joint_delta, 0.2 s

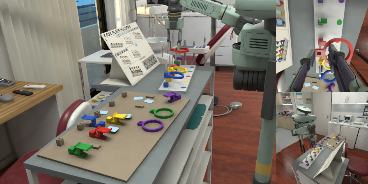R joints 68 108 -69 87 107 -109 -92, 705 -188 168, 3 1 -100, -89 -46 -3, 32. Torso joints 616. Base. Camera -137 894 468, 67 -64 -37, -71 -70 -7

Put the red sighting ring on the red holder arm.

R506494488514498515503493 B500500500
